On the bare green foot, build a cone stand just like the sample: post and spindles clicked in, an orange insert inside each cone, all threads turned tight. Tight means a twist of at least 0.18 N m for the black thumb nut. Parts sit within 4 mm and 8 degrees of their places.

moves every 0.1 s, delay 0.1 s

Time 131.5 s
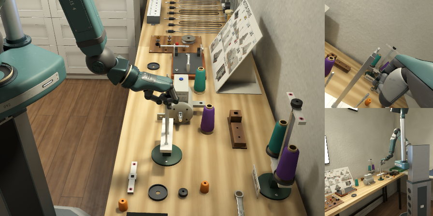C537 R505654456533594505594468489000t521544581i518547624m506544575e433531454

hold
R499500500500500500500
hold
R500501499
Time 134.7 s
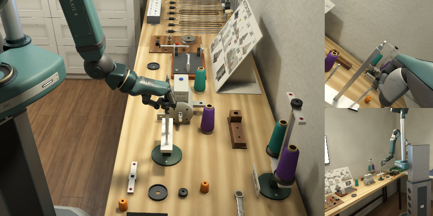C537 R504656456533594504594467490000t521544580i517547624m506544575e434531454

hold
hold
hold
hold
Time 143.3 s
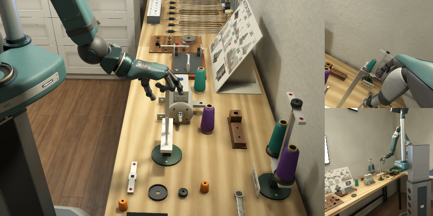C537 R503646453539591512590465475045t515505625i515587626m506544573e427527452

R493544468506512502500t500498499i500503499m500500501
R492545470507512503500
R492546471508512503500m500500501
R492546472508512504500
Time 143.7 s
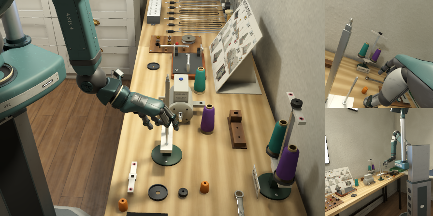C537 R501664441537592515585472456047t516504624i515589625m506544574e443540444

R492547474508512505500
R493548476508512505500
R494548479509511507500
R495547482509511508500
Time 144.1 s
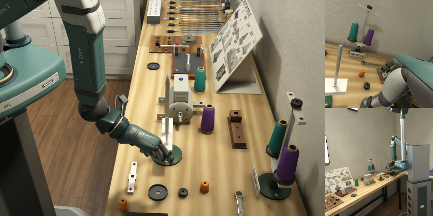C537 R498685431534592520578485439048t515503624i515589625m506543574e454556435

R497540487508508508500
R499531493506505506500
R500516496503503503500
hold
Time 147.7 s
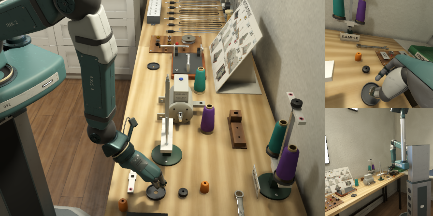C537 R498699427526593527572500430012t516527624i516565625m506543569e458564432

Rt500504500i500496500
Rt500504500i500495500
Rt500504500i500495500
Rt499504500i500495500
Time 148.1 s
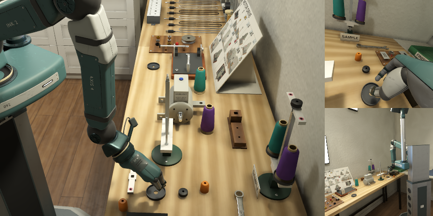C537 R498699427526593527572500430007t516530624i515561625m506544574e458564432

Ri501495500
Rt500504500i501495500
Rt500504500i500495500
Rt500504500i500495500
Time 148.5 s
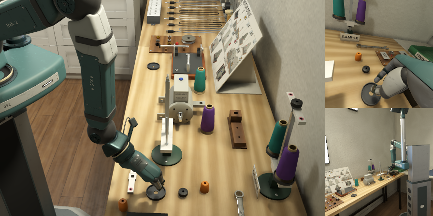C537 R498699427526593527572500430000t515534624i516556626m506544574e458564432

Rt500504500i500496499
R500493501t500504500
R500491502t500504500i500498500
Rt500504500
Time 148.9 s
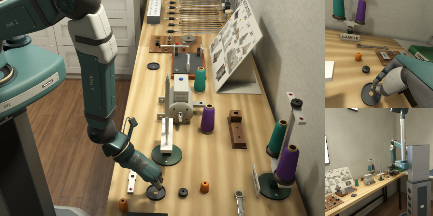C537 R498697428526593527572500430000t515539624i517552625m506544574e457562432

Rt500502500i500499500
Rt501505498i501494498m500500499
Rm500500497
R499499500
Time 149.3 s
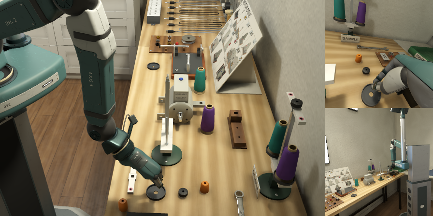C537 R498697428526593527572500430000t515540624i517552626m506544574e457562433

Rt500504499m500500497
Ri501496499m500500497
Rm500500497
hold
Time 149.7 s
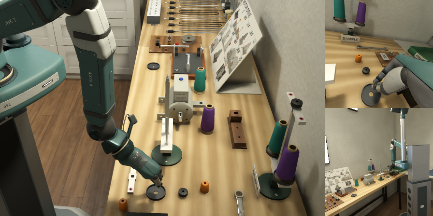C537 R497697428526593527572500430000t515540624i517551626m506544569e457561433

hold
Rt500498500i499502500m500500501
Rt500482501i498520502m500500503
Rt500467501i498535501m500500505
Rt500467499i499535499m500500505
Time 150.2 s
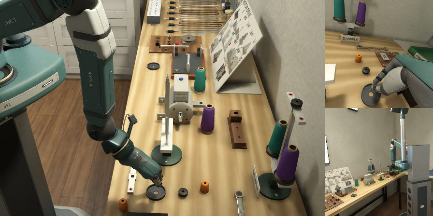C537 R497697428526593527572500430016t515525626i515568628m506544571e457561433

Rm500500502
Rt500491498i500508498m500500501
Rt500497500
hold
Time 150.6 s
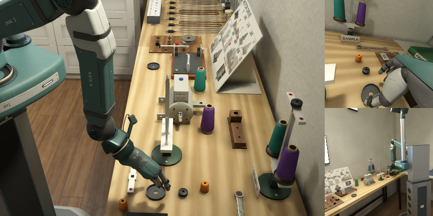C537 R497697428526593527572500430048t515504624i515589625m506544574e457561433

R500502500
R499504500
R499505500
R499506500
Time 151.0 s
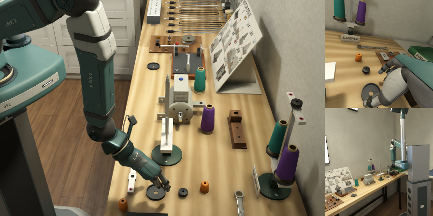C537 R497698428526593527572500430048t515503625i515589625m506543574e458563432

R499506500
R499506500
R499505500
R499506500
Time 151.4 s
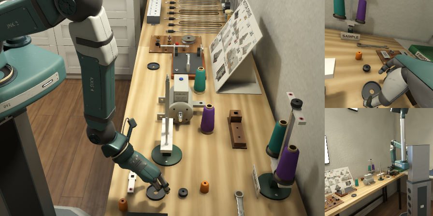C537 R497701428526593527572500430048t515503625i515589625m506543574e459565432

R499506500
R499506500
R499505500
R499505500
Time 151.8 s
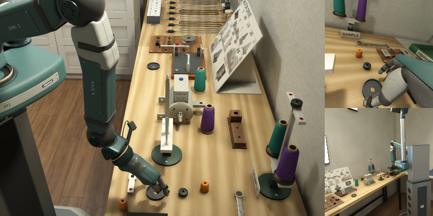C537 R496703428526593527572500430048t515503625i515589625m506543574e460568431

R499504500
hold
hold
R500506499
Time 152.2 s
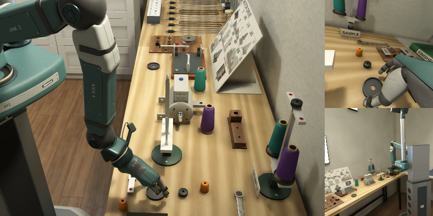C537 R496704428526593527572500430048t515503625i515589625m506543574e460569431

R500513499
R500513499
R500509500
R500505500
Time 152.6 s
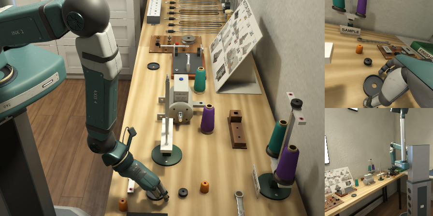C537 R497709428526593527571500430048t515503625i515589625m506543574e462573431

hold
hold
hold
R499501499
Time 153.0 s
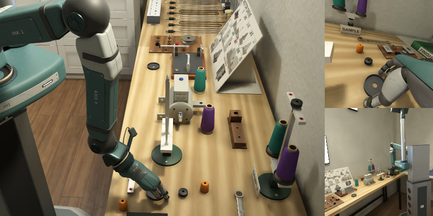C537 R497709428526593527572501430048t515504625i515589625m506543574e462573431

Rt500504500i500494501
Ri500494500
hold
Rt499504500i500496500
Rt499504500i500495500
Ri500495500
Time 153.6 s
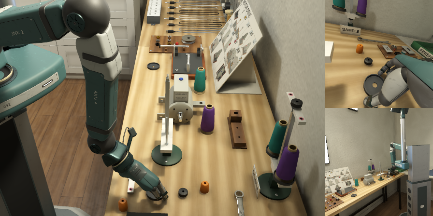C537 R496709428526593527572500430042t516506624i515582625m506543574e462573431

Rt499504500i500495500
Rt499504500i500495500
Rt499504500i500495500
Rt499500500i500495500
Rt499504500i500497500
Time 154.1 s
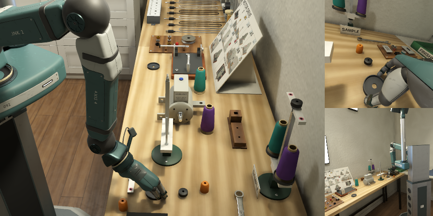C537 R497709428526593527571500430039t516507624i515578625m506543574e462573431

Rt500509500i501493499m500500497
R499501500t500514499i501489498
Rm500500497
Rt500514499i501489499m500500497
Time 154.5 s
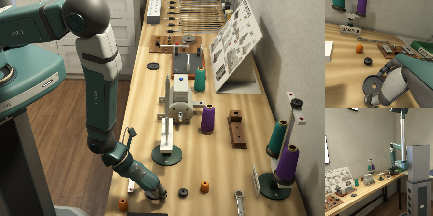C537 R496709428526593527571500430037t516509624i515577625m506544571e462573431

Rm500500497
Rm500500497
Ri501488498m500500497
hold
Rm500500497
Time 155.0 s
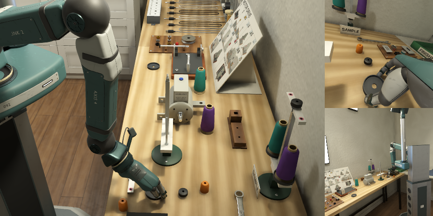C537 R496709428526593527571500430036t516509624i516577625m506544566e462573431

R500500500
R500498500
R500495500m500501498
R500492500
R500489500
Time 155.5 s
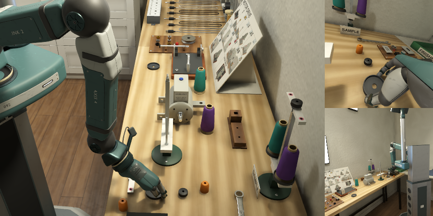C537 R496707428526593527572500430037t516509624i516577625m506544563e461571431

R500487500
R499491500
hold
hold
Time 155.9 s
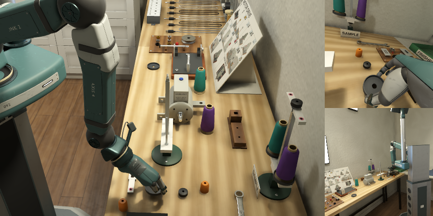C537 R496703428526593527571500430037t516509624i516577625m506545563e460568431

hold
hold
R501487501
R502474503
R503462507500498500500
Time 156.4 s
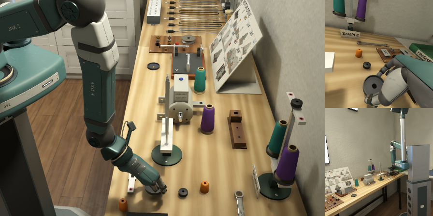C537 R497700428526593527572500430037t516509624i516577625m506545563e458563432

R504456511500497500500
R504453513501497500500
R504452513501497500500
R503452513501497501500
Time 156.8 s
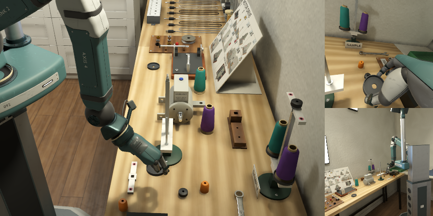C537 R498679433525593528574500433037t516509624i516577625m506545563e446544439

R503453514500497501500
R504455518500496500500
R506458523500494500500
R511469531500492500500
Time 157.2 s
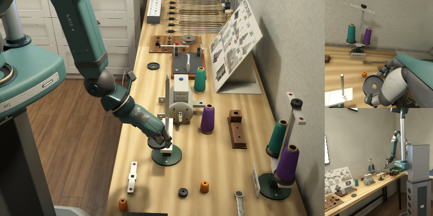C537 R499662439523593530578501437037t516509624i516577625m506545563e431530446

R515481537501491500500
R515495534501492500500
R511505526501494500500
R506506515t502513499
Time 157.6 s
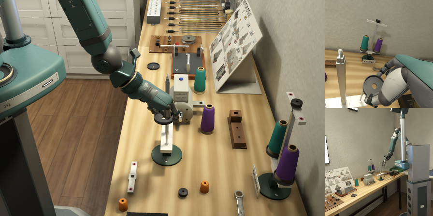C537 R504655452520593532584501446037t516509624i516577625m506545563e430529452

R502502506500499500500
R500500502500499500500
hold
R500501500
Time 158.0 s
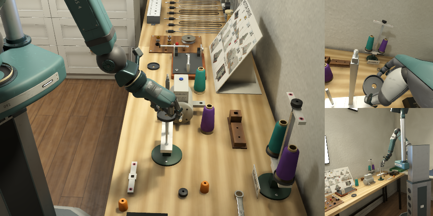C537 R505656455519593533586501448037t517509624i516577625m506545563e431529452

R500506501
R499513501500499500500
R500523501
R500532500
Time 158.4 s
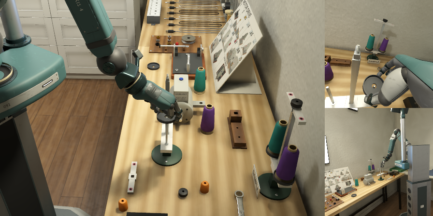C537 R505660455518593533586501449037t517509624i516577625m506545563e436533452

R500540499500500500500
R499543499
R500537499
R500528500
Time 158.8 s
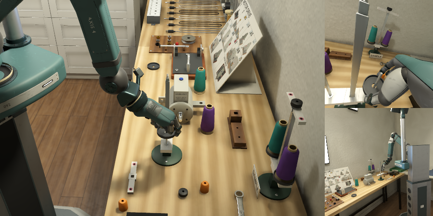C537 R505677455518593533586501449037t517509624i516577625m506545563e449545451

R499515500
R499505499
hold
hold
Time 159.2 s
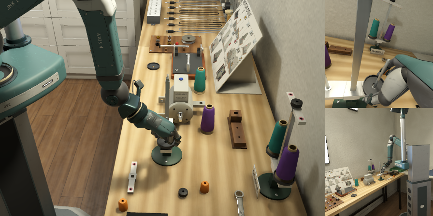C537 R505683455518593533586501449037t517509624i516577625m506545563e452548451

R500502499
R500504499
R500504499
R500504499
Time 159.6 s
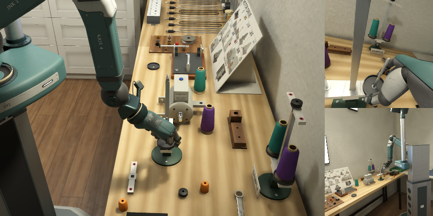C537 R505684455518593533586501449037t517509624i516577625m506545563e453550451

hold
hold
hold
Rt500507500i500494500
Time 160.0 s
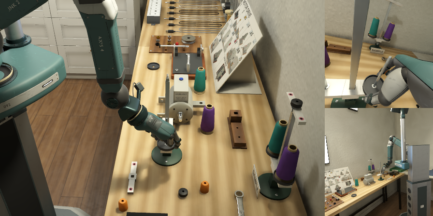C537 R505685455518593533586501449037t517509624i516577625m506545563e453550451

Rt500499500i500499500
Rt500498500i500502500
Rt500496500i500504500
Rt500493500i500511500m500499503
Rt499494500i500510500m500500506
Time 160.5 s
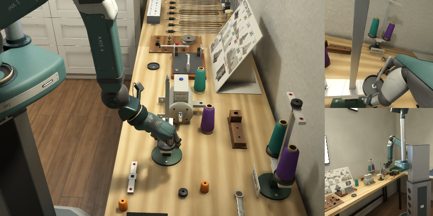C537 R505685455518593533586501449042t517506624i515581626m506545563e453550451

Rt499499500i500506500m500500506
Rt499502500m500500506
R499495499500500500500t499503500m500499505
R497487496m500499504
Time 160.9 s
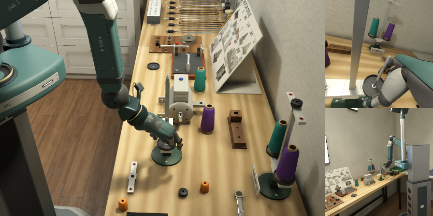C537 R505684455518593532586501449048t515504624i515589626m506544571e453549450

R496482494500501500500m500500503
R495482493500502500500
R497487495
hold
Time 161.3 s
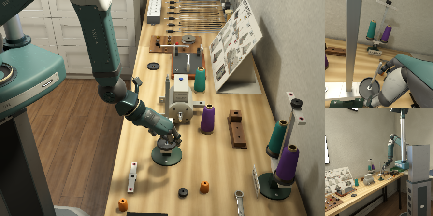C537 R503677452519593532585501447047t515504624i515589626m506544574e447543450

hold
hold
hold
R503498486500503498500t500506500i500495500
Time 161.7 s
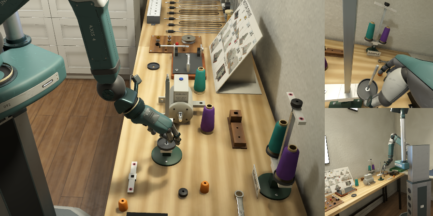C537 R503677452519593532585501447047t515504624i515589626m506544574e447543450

R509497472499506496500t500512500i500489500
R517502463499508495500i500489500
R525508460499508495500t500511500i500489500
R534516467499506497500t500501500i500498500
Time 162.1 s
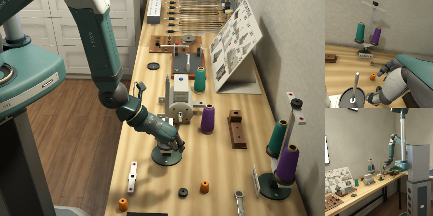C537 R511678439528592529579495439029t515516624i515577626m506544574e450547443

R540523476t500506499i500494499m500500498
R540531483500501502500t500502500i500498500m499500500
R536535487501501504500t501500500i500498500m500500501
R527533491501500504500t500504499i500494499m500500499
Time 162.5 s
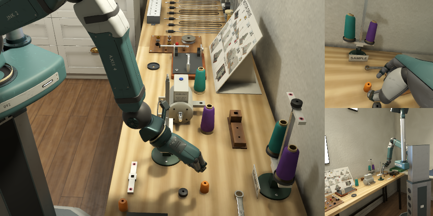C537 R527690431527592528577497436024t515519624i515573625m506544574e459561439

R517527494501500503500t500501500i499500500m500500501
R508515497i500501500
R502505499500500500500m500500501
Ri500501500
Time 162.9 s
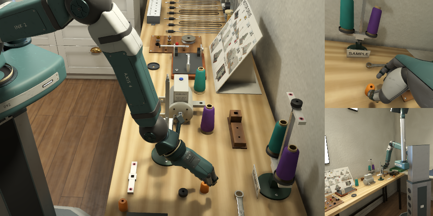C537 R532697430524593529577500436023t515520624i515573625m506543575e462569438

hold
R501501500
R502509501
R502518502
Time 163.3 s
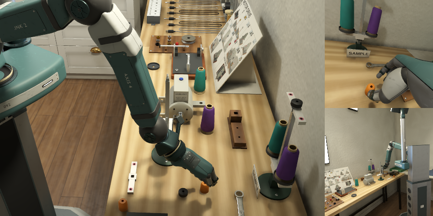C537 R532699430524593529577500437023t515520624i515573625m506544574e463570438

R502521502500499500500
R502517501
R500510501
hold
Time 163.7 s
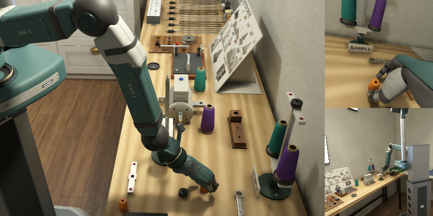C537 R533706431524593529578500437023t515520624i515573625m506544574e465576438

hold
Rt500505500i500495500
hold
Ri500495500
Rt500504500i500495500
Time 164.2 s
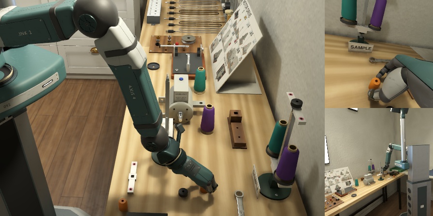C537 R533706431524593529578500437017t515524624i515569625m506543574e465577438

Ri500495500
Rt500504500i500495500
Rt500504500i500495500
Rt500499500i500499500
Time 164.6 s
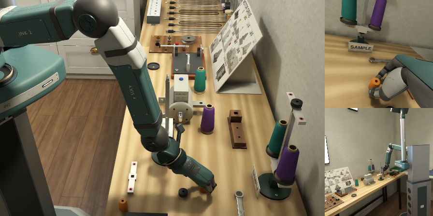C537 R533706431524593529578500437011t515528624i515564626m506543574e465577438

Rt500504499i500495499m500500499
Rt500508498i501491497m500500497
R500499500t501512497i502489496
R500492500m500500497
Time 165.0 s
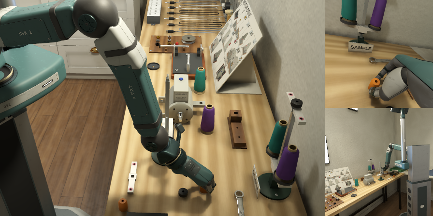C537 R533706431524593529578500437010t515528624i515562625m506544572e465576438

R500483500t501513497i502490497m500500497
R500477500m500500497
R500476500m500500497
R500484500i501489497m500500497
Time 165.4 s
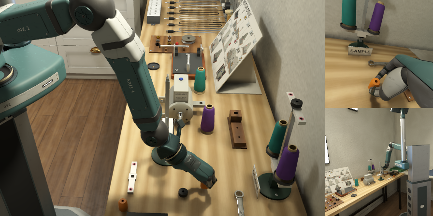C537 R533699431524593529578500437009t515529624i516563625m506544569e462569438

hold
Rt501511497m500500497
hold
R500498500m500500497
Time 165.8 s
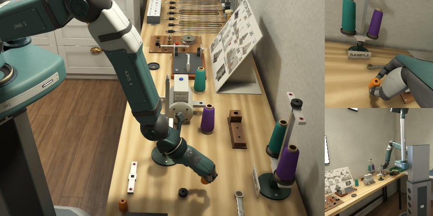C537 R533696431524593529578500437009t515529624i516563625m506544566e462568439

R499486501
R497471503
R493459509500498500500m500501499
R490454515
